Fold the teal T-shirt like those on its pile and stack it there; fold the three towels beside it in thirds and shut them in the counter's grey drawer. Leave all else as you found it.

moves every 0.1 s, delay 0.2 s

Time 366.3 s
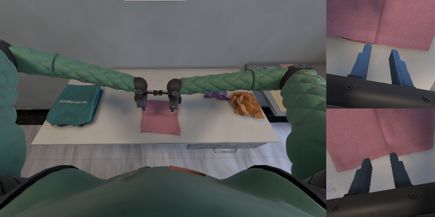C557 R514667358500600504507496600031e635585339 L467667361500600503492503400031e354558339 E500556

hold
hold
R502501492 L500501493
R503503483 L501504485
R504507473 L501507475e502506501
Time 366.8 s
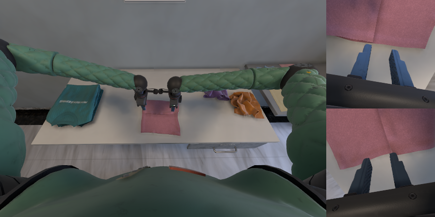C557 R514666358500600501507499600031e636584339 L467665360500600501493501400031e354557339 E500556

R505510467 L501510469
R506515461499500500500 L501514465
R507519458e505514491 L500519462
R506524461 L501524463
R505528467 L501529468
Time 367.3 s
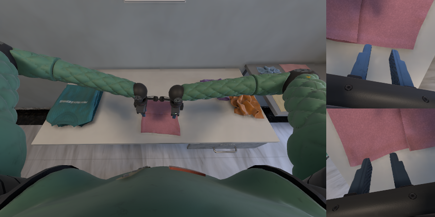C557 R516670345500600500507500600031e639589335 L467670348500600501493501400031e354561338 E500556

R503533477 L500534478499500501500e509524503
R502534489 L500534490e510520504
R501530496 L500529497e509517503
R501521498 L500522498e505514501
R500510498 L500511499e504508501
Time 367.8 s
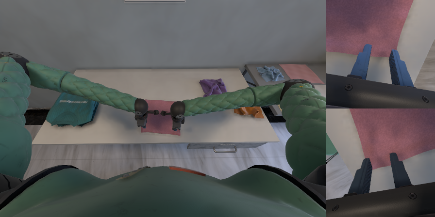C557 R518685331500600500507500600031e639598331 L467685336500600500492500400031e356573339 E500556

R500502499
hold
R500499499
hold
R500503499 L500502499
